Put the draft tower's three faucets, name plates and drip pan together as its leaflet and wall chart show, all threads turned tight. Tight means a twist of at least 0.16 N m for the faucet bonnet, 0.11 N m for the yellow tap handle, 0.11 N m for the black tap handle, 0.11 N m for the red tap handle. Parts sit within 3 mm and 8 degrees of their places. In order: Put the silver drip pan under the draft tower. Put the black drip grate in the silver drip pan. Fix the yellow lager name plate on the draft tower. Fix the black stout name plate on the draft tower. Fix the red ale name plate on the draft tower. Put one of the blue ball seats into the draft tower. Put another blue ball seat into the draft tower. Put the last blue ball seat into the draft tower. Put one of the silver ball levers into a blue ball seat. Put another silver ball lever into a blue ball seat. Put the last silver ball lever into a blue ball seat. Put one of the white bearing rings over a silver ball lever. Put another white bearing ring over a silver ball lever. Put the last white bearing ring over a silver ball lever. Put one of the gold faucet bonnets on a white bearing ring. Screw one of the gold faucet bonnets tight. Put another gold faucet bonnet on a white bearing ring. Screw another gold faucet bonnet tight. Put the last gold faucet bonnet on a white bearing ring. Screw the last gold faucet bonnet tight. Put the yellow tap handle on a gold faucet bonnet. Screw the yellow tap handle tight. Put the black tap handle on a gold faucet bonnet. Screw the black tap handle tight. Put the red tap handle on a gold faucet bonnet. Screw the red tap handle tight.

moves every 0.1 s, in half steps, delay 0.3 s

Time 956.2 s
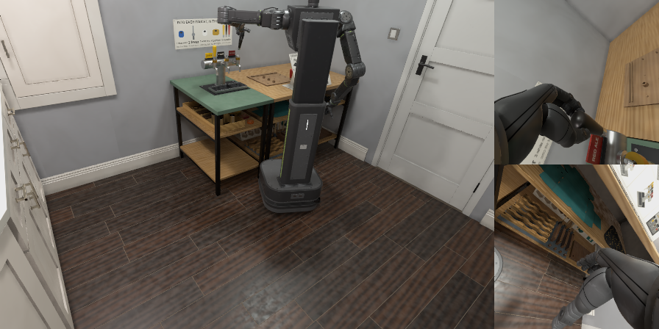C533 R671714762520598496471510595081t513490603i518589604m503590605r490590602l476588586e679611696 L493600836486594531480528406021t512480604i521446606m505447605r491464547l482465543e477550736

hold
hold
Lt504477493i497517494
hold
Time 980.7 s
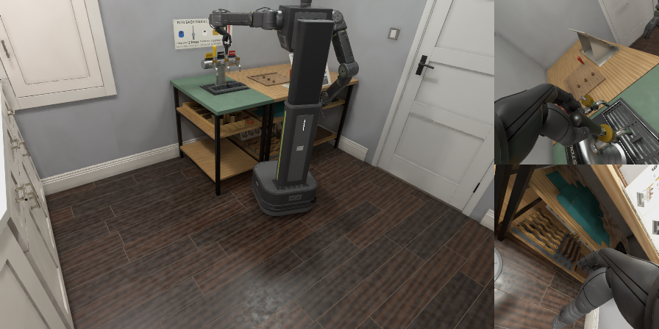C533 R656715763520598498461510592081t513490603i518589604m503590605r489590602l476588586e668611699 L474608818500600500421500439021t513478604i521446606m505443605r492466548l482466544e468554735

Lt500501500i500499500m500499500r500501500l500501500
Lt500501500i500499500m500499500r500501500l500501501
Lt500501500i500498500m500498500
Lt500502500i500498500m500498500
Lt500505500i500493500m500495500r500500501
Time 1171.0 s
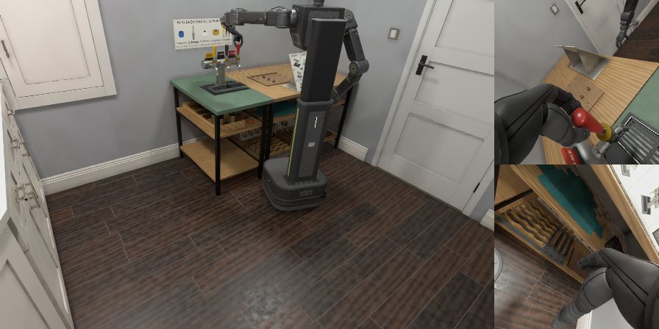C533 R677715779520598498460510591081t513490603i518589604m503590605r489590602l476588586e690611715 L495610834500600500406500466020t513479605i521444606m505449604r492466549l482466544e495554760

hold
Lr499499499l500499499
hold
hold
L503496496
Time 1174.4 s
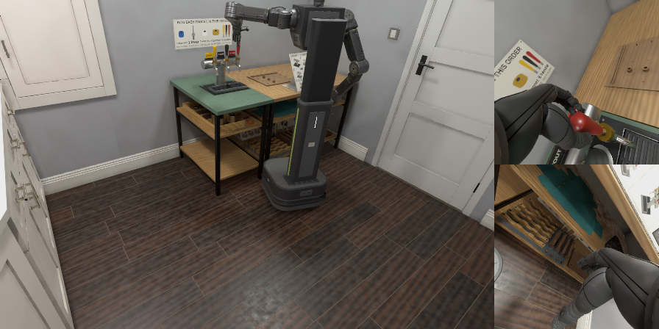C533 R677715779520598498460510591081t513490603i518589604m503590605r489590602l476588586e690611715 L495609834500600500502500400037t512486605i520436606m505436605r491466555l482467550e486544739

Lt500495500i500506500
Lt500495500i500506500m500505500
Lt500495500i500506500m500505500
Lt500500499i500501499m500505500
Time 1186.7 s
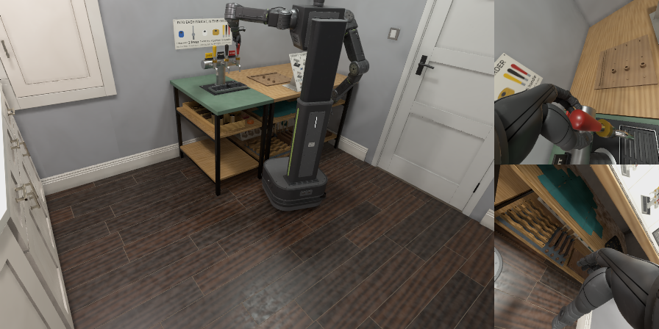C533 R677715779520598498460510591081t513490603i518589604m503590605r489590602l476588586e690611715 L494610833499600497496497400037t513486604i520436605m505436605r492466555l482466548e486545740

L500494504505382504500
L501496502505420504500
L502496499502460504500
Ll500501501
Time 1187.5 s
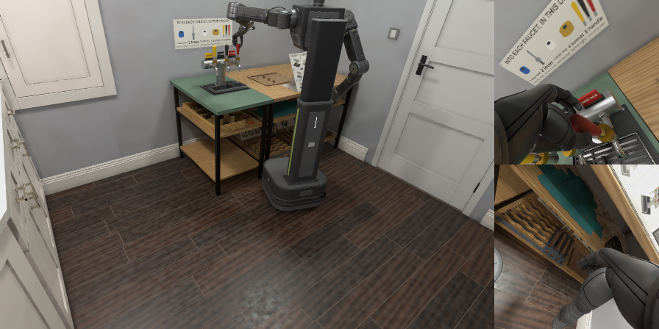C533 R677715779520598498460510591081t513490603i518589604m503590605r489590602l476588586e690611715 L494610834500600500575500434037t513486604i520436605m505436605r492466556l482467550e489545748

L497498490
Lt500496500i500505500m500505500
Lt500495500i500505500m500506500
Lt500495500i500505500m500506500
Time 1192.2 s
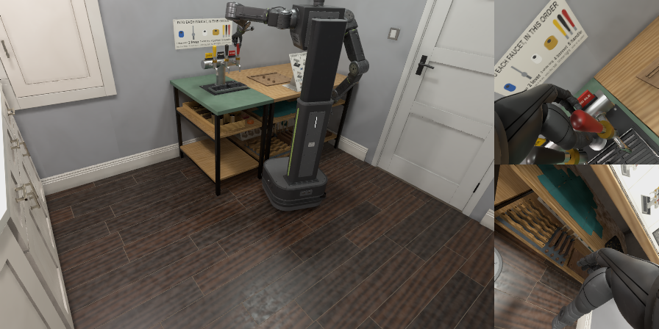C533 R677715779520598498460510591081t513490603i518589604m503590605r489590602l476588586e690611715 L494610833500600500558500418037t513486605i520436605m506436605r492466556l482467549e487545743

hold
L502498499
hold
L500498500
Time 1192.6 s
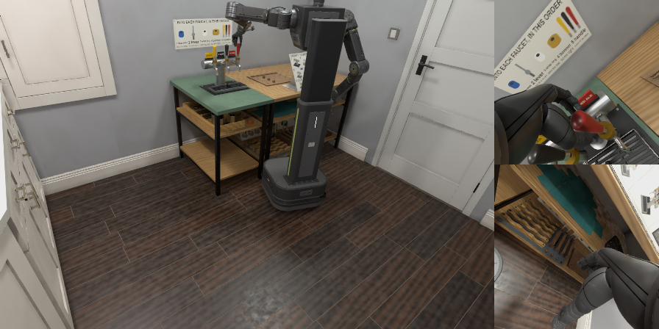C533 R677715779520598498460510591081t513490603i518589604m503590605r489590602l476588586e690611715 L494610833499600500560500420037t513486605i520436605m506436605r492466556l482468550e488544744

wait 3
L504498498t499497500i500502500m500503500
L505498497t499495500i500504500m500505500
Lt500495500m500505500
Lt500495500i500504500m500505500
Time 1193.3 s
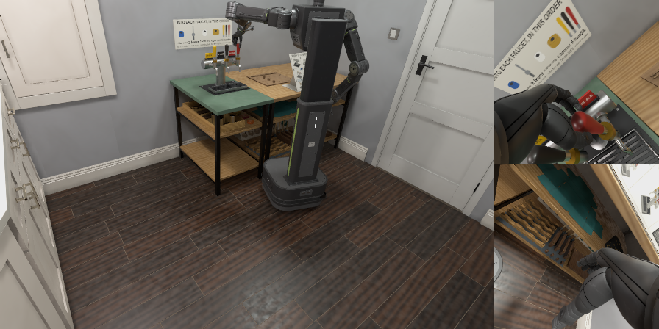C533 R677715779520598498460510591081t513490603i518589604m503590605r489590602l476588586e690611715 L494610833499600500560500420037t513486605i520436605m506436605r492466556l482468550e488544744

L503498496t500496500i500504500m500505500
Lt500496500m500505500
Lt500501500i500504500m500505500
Lt500494499i500501500m500502499
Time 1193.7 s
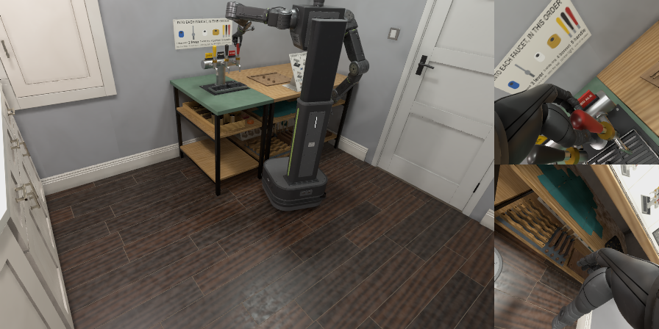C533 R677715779520598498460510591081t513490603i518589604m503590605r489590602l476588586e690611715 L494610833499600500560500420026t513480605i520440605m506442605r492466556l482468550e488544744

Lt501482495i499506499m499506497r500500498l500499498
L502498499500508500500t503472490i498510497m499510495l500500498
L504498498499546498500t503472489i498512496m499512494r500500497l501500498
L503500496499582498500i498515495m500514494l501500498
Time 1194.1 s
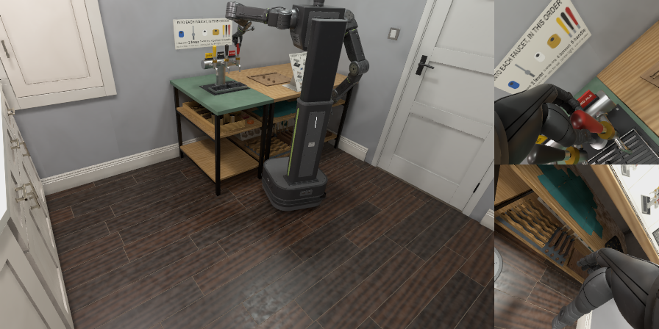C533 R677715779520598498460510591081t513490603i518589604m503590605r490590602l476588586e690611715 L494610833499600500560500420024t513481605i520443605m506446606r492466556l482468550e488544744

L501498497502576499500r500500498
L499498498503546501500t500474490r500500498l500500498
Lt496474489m500511495r500500498l500500498
L504498498500506500500
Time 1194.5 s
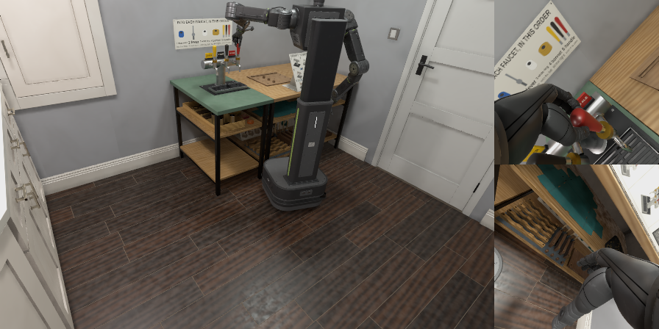C533 R677715779520598498460510591081t513490603i518589604m503590605r489590602l476588586e690611715 L495610833500600499542499409020t515477604i519441605m505446604r492466553l483467547e487545741

Lt495474490m499510496r500500498l500500498
hold
hold
L503498496500540500500t496474490r500499498l500499499
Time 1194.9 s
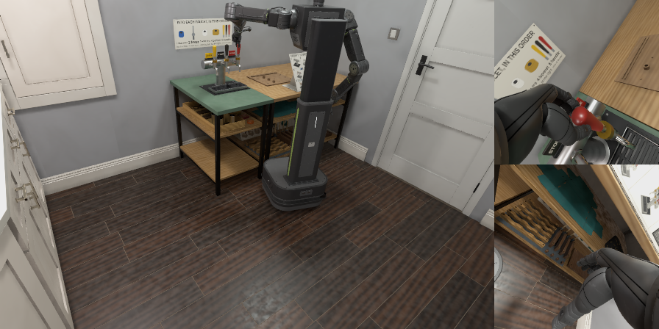C533 R677715779520598498460510591081t513490603i518589604m503590605r490590602l476588586e690611715 L494610833499600500523500403019t517476604i519441605m505448604r492466551l482467545e486545739

L503500496498578501500
L504498498500582500500
L506498499502554499500t504481492i499521493r499499499l500499500
L510496497502526499500t508485494i499517496m500506498
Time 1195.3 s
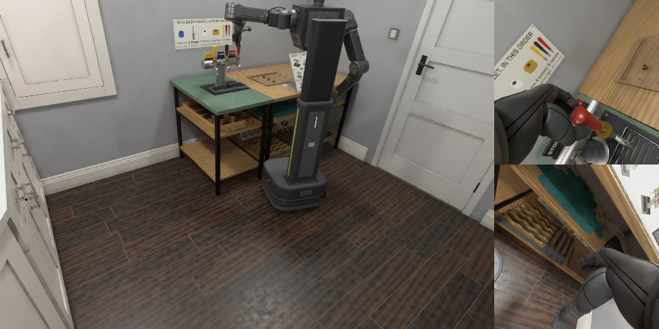C533 R677715779520598498460510591081t513490603i518589604m503590605r489590602l476588586e690611715 L494610833500600499518499402019t515476604i519441605m504448605r492466549l482467544e486545739

Lr500499499
Li499514496m500508497r500499499
Lt508485493i499516495m500509496
hold
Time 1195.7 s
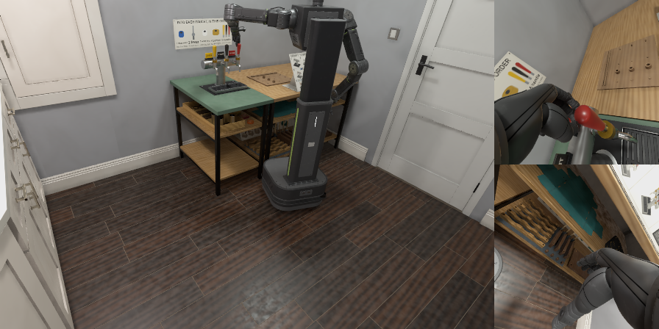C533 R677715779520598498460510591081t513490603i518589604m503590605r489590602l476588586e690611715 L493610834499600500482500402000t507461600i519445605m505454602r491465547l482465543e486546739

Lt507486494m499509496
Lt506496498i500510497m499502498r500500501l500500501
Lt505513503i501499499m500490501r500501503l500501503
Lt505523504i502492500m500483502r500502507l501502506
Lt506525504i502491500m500484502r500501504l500501503
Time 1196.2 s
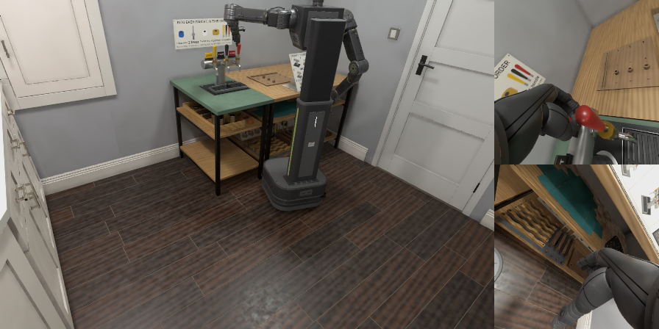C533 R677715779520598498460510591081t513490603i518589604m503590605r489590602l476588586e691611715 L493610834500600500481500402000t508461600i518445605m505454603r491464547l482465543e486547739

Lt507520502i501493500
Lt502507500i500497500r500500502l500500501
Lt499500500i500501500
Lt499497500
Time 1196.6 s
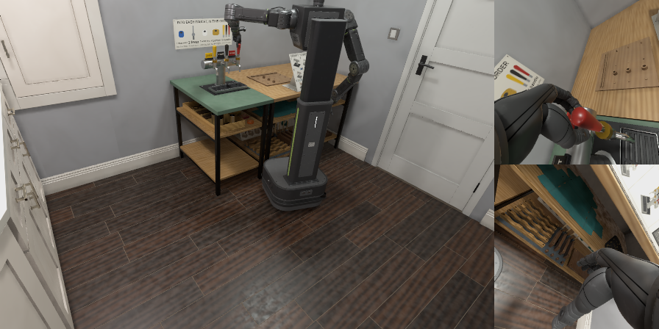C533 R678715779520598498460510591081t513490603i518589604m503590605r489590602l476588586e691611715 L495609832499600500481500402037t513486605i520435605m505437605r492466552l482467547e486547739

Li500501500r500500502l500500501
L504498498500494500500
L504498498500474500500l501500501
L503498501500456500500e501486502
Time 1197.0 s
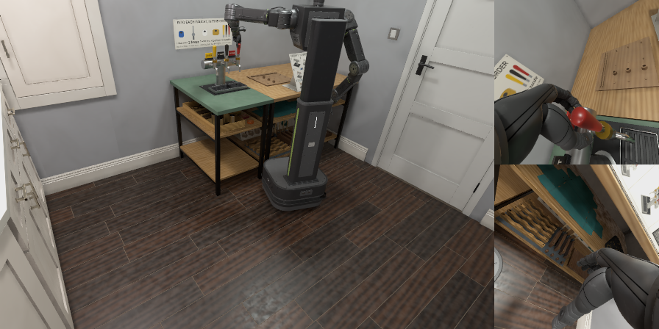C533 R677715779520598498460510591081t513490603i518589604m503590605r489590602l476588586e690611715 L494610833500600499480499402037t513486604i520436605m505436605r492466555l482467549e486547739

L503498501503462501500
L503496501503478501500
hold
hold
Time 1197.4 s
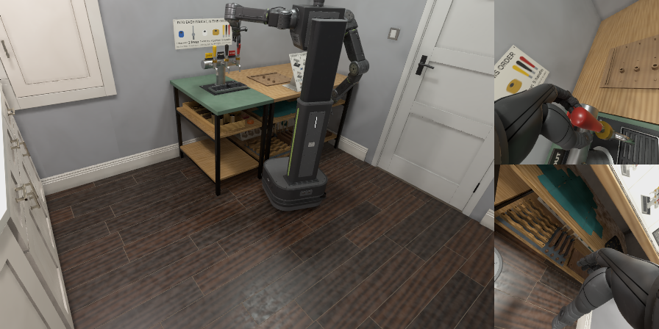C533 R677715779520598498460510591081t513490603i518589604m503590605r489590602l476588586e690611715 L494610833500600499496499400037t513486604i520436605m505436605r492466556l482467550e486546739

hold
Li500501500
L506498499t500495500i500505500m500505500
L508498498
Lt500495500i500505500m500505500
Lt500496500i500505500m500505500
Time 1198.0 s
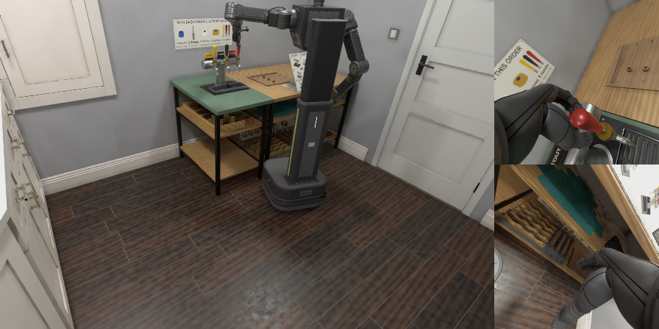C533 R677715779520598498460510591081t513490603i518589604m503590605r489590602l476588586e690611715 L494610833500600500502500400037t513486604i520436605m505436605r492466556l482467550e486545739

Lt500496500i500505500m500505500
Lt500501500i500501500m500505500
Lm500505500
Lt500493499i499505499m500502499
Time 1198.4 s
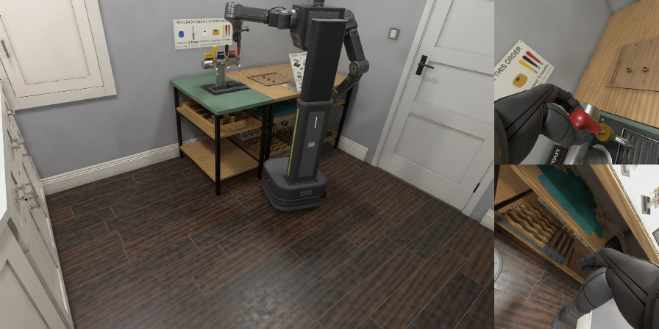C533 R677715779520598498460510591081t513490603i518589604m503590605r489590602l476588586e690611715 L495610833500600500502500400026t513481605i520442606m505442605r492466556l482467550e486545739

Lt501482495i499510497m500505497r500500498l500500499
L504498498498506501500t502477493i499511497m500508496l500500498
L503498496498536501500r500500497
L504498498498572501500i498512497m499509497l501500498
L504498498500580500500m499509496r500500498l501500498
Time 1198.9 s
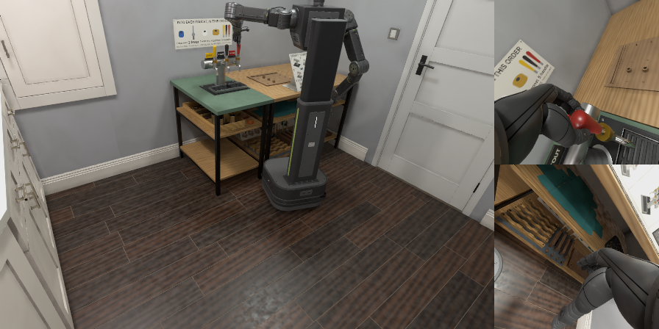C533 R677715779520598498460510591081t513490603i518589604m503590605r489590602l476588586e690611715 L495610833500600500502500400022t513479604i520444605m505446605r492466555l482467549e486545739

L504498498502556499500t501477492i498515495m500510495r500500498
Lt499475490i498517494m500511495r500500498l500500498
Lt497473490i498518494r500500498l500500498
Lr500500498
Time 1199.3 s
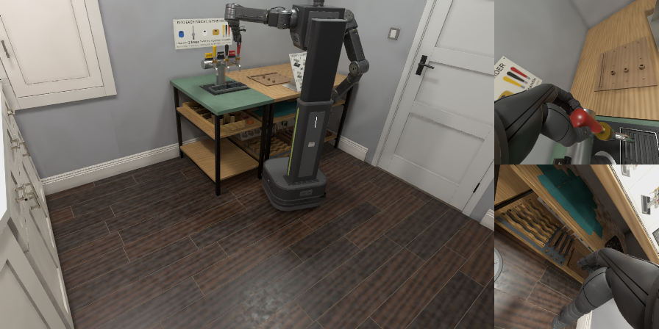C533 R677715779520598498460510591081t513490603i518589604m503590605r489590602l476588586e690611715 L495610833499600499472499404021t516478604i520443606m504446605r492466552l483467547e487547740

Lt496474490r500500498l500499498
Lt496480493i498514496m500508497
L502498499t499493498i499505499m500503499r500500501l500500501
L500498500t500501500i500499500m500499500
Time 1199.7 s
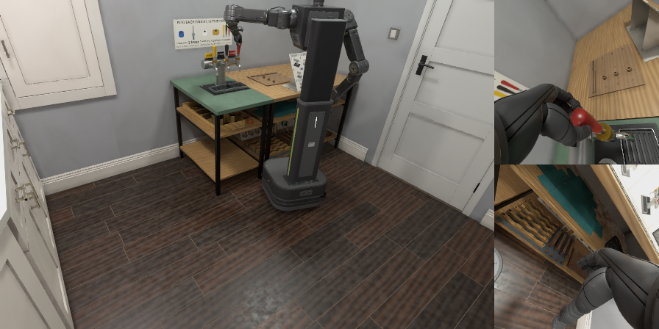C533 R677715779520598498460510591081t513490603i518589604m503590605r489590602l476588586e690611715 L495610833499600500462500408020t517477604i520443606m504447605r492466550l482467545e487548741

Lt500501500m500498500
Lt499501500i500498500m500497500
L502498499t500502500i500498500m500497500
Lt499505500i500495500m500494500r500500501
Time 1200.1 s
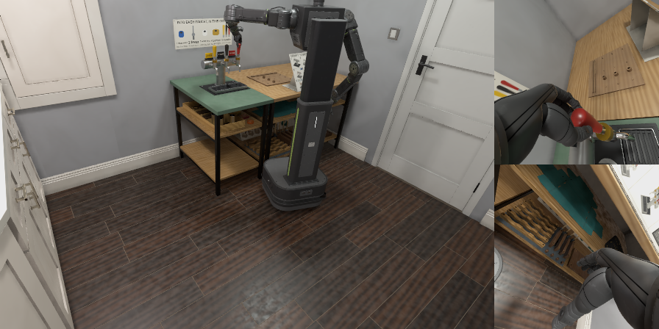C533 R677715779520598498460510591081t513490603i518589604m503590605r489590602l476588586e690611715 L495610834499600500461500408023t518479604i520441606m504446605r492466550l482467545e487548741

Lt497507500i500494499m501491500r500500502l500501502
Lt496505500i500496499r500500503l500501503
Ll500500503
Lr500500502l500500502
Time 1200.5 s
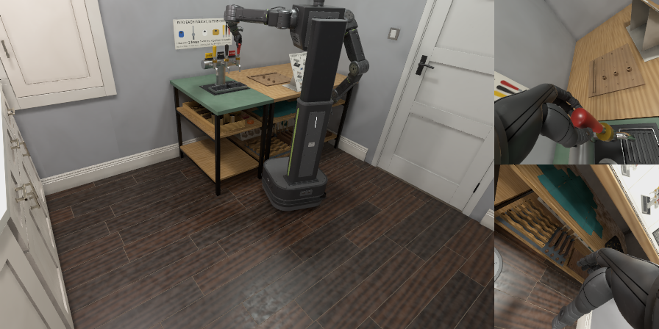C533 R677715779520598498460510591081t513490603i518589604m503590605r489590602l476588586e690611715 L495610834499600500461499408031t517483604i520437606m504441605r492466551l482467545e487548742

L504498498t499494500i500505500m501504500r500500502l500500502
L507498496t499494500
L509498495m500504500
Lt500496500i500504500m500504500
Lt500496500i500504500m500504500
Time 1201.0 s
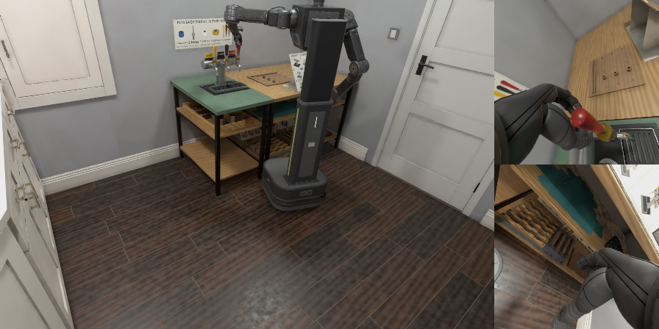C533 R677715779520598498460510591081t513490603i518589604m503590605r489590602l476588586e690611715 L495610834499600500461499408037t513485604i520435605m505436605r492466554l482467549e487548742

L504498498i500504500m500504500
Lt500501500i500499500m500504500
Lt500497499i500501500m500501500
L502498499t501490498i499504499m500503499r500500499l500499499
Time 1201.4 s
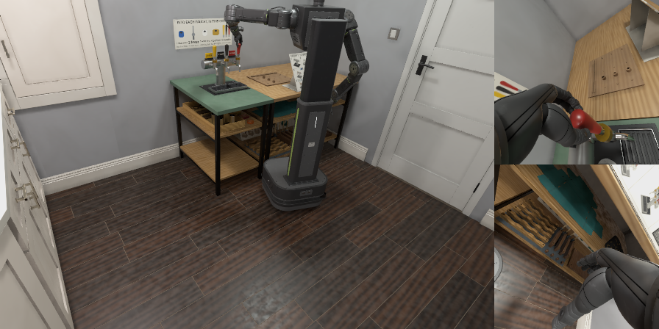C533 R677715779520598498460510591081t513490603i518589604m503590605r489590602l476588586e690611715 L495610833499600500461499408025t513479605i520441605m505442605r492466555l482468550e487548741

L497498499t501485496i499506498m500504498r500500497l501500498
L496498500t501489497i499505499l501499498
L496498500t501488497i499506499m500505498l501500498
L498498501t501489497r500500498l500500498
Lr500500498l500500498
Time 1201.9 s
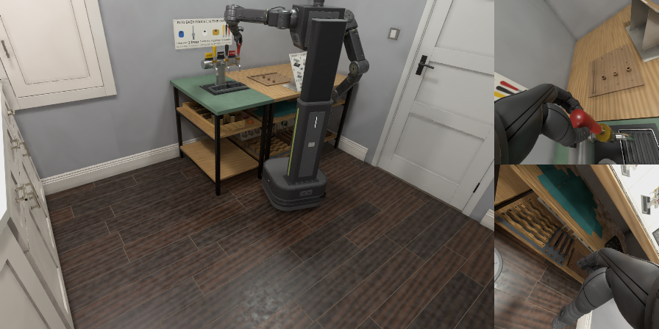C533 R677715779520598498460510591081t513490603i518589604m503590605r489590602l476588586e690611715 L495610834499600500461499408022t513477604i520442605m505443605r492466553l482467548e487548741

Lr500500498l500500498
hold
Lr500500498l500499498
Lt500488497i499507498
Lm499506498r500499498
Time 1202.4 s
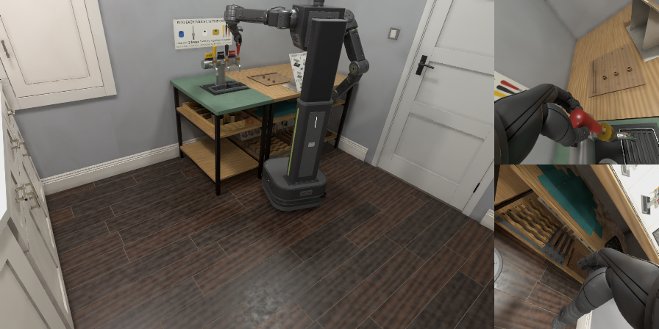C533 R677715779520598498460510591081t513490603i518589604m503590605r489590602l476588586e690611715 L494610834499600500461499408022t513477604i520442605m505443605r492466550l482467545e487548742

L501498497t501487497l500499499
L500498496
Lt501486496m500506498r499499499
Li499507499
hold
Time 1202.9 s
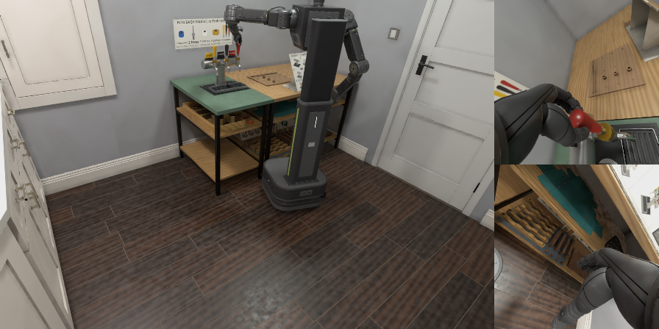C533 R677715779520598498460510591081t513490603i518589604m503590605r489590602l476588586e690611715 L494610834499600500461499408022t512477604i520442605m505443605r492466548l482466544e487548742

Lt501486496i499508499m500507498r500499499
Lt501485496i499509498
Lm500507497
Lt501492498i500504499m500504499
Lt500499500i500499500m500499500
Lt500501500
Lt500501500i500498500m500498500
Lt500502500i500498500m500498500
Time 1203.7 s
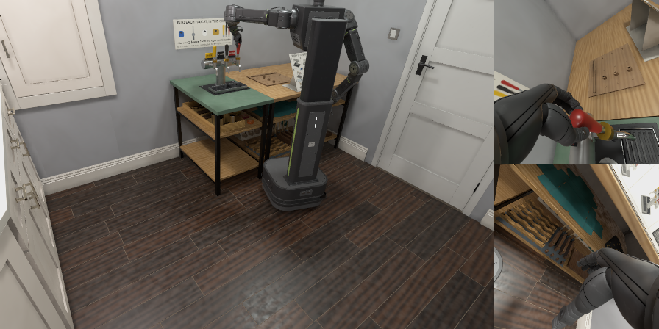C533 R677715779520598498460510591081t513490603i518589604m503590605r489590602l476588586e690611715 L494610834499600500461499408023t513478604i520441605m505443605r492464547l482465543e487548742

Lt500503500i500497500m500497500
Lt500507500i500495500m500494500r500501501l500501502
Li500496500r500502505l501502503
Li500498500r500501504l500501504
hold
Lr500499503l500500501
Lm501500500l500500501
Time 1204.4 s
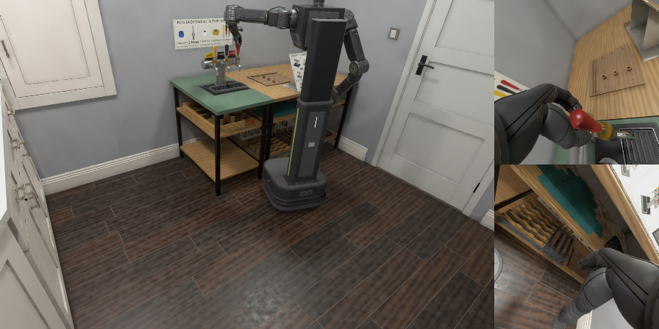C533 R677715779520598498460510591081t513490603i518589604m503590605r489590602l476588586e690611715 L494610834499600500461499408036t512484604i520435606m505436605r492465548l482466545e487548742

Lr500500503l500500501
Ll500500501
Ll500500501
Lr500501501
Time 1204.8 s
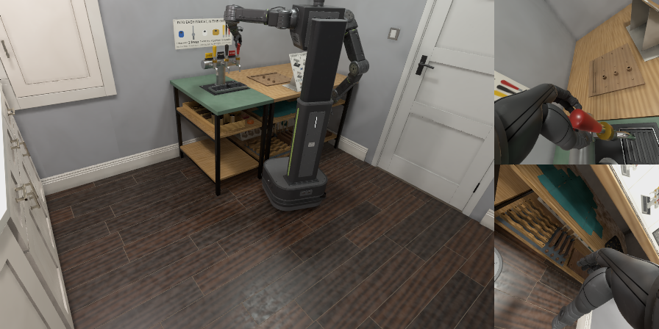C533 R677715779520598498460510591081t513490603i518589604m503590605r489590602l476588586e690611715 L494610834499600500461499408039t512486604i520435606m505435605r492465553l482466548e487548742

Ll501500501
hold
L502494499t500503500i500498500m500497500
L502476499t500508500i500492500m500492500l500500501
L504456495t500508500i500492500m500492500
L515438481l500501501
L528430463
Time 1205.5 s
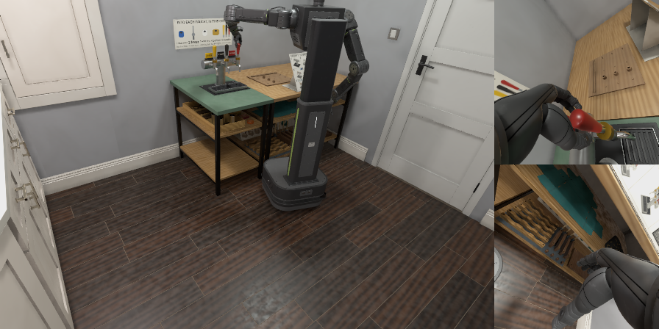C533 R677715779520598498460510591081t513490603i518589604m503590605r490590602l476588586e690611715 L494609834499600500461499408044t512489604i520432606m506432605r492466555l482467549e487548741

L545446439
L557466419
L561484414
L558490420
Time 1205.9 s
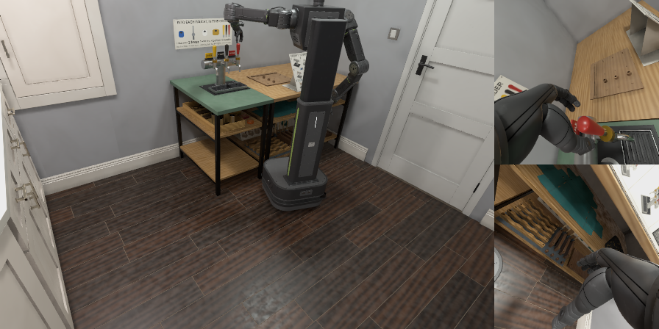C533 R677715779520598498460510591081t513490603i518589604m503590605r489590602l476588586e690611715 L497600830499600500461500408055t512494604i520427606m506427605r492466555l482467550e486546738

L550494431
L541494445
L527496466
hold
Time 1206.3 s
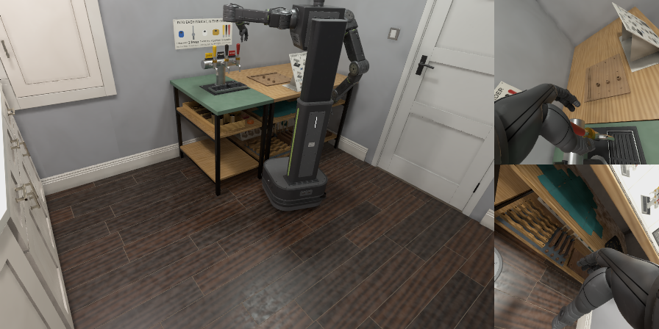C533 R677715779520598498460510591081t513490603i518589604m503590605r489590602l476588586e690611715 L506597817499600500462500408055t512494604i520427606m506427605r492466555l482467550e484546725

L506500495
hold
hold
hold
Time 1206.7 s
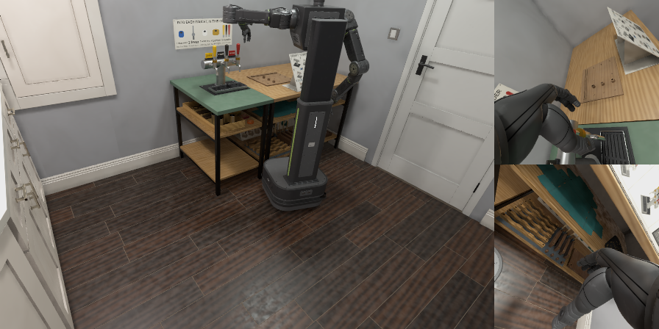C533 R677715779520598498460510591081t513490603i518589604m503590605r490590602l476588586e690611715 L510596811499600500461500408055t512494604i520427606m506427605r492466555l482467550e484547719

L490500516500496500500t500494500i500504500m500505500
L477502534500492500500
L463504555500490500500i500504500m500505500e502486548
L454508569500488500500t500497500i500505500m500504500
L453508574500486500500t500497500i500501500m500502500
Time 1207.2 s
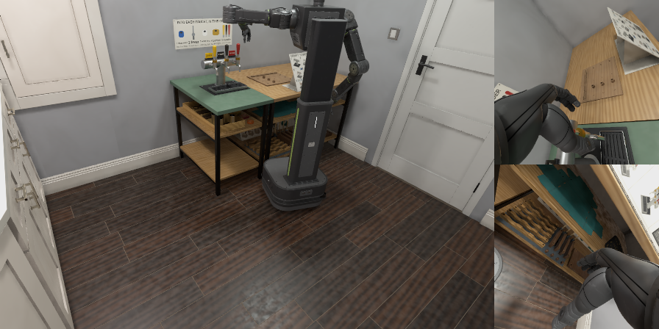C533 R677715779520598498460510591081t513490603i518589604m503590605r489590602l476588586e690611715 L510596812499600500462499408053t512493604i520427606m506428605r492466555l482467550e484547719

L454510571501484502500t501491499i500504499m499504499r500500499l500499498
L458510562503482501500t500499500i500501500m500501500r500500501l501500500
L464510552503480501500i500501500r500500501
L475510538501482502500l500500501
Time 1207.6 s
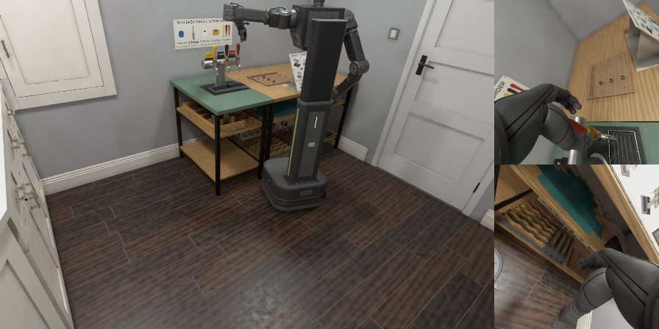C533 R677715779520598498460510591081t513490603i518589604m503590605r489590602l476588586e690611715 L502598822500600499468499405042t512488605i520433606m506433605r492466555l482468550e485545728

L483510524501486502500
L492508511501490502500
hold
L502500499
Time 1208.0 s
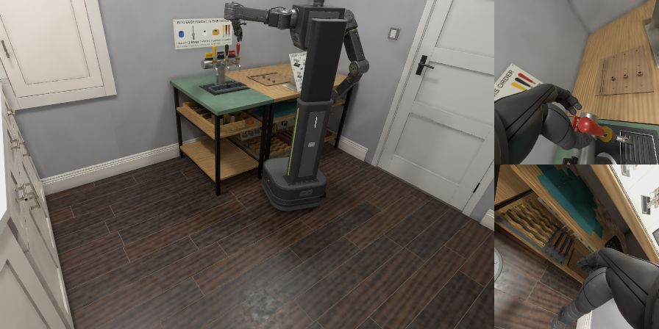C533 R677715779520598498460510591081t513490603i518589604m503590605r489590602l476588586e690611715 L496600832500600499478499402039t513486604i520434605m506435605r492466556l483467550e486544737

hold
hold
L502510499
L504524498503500501500
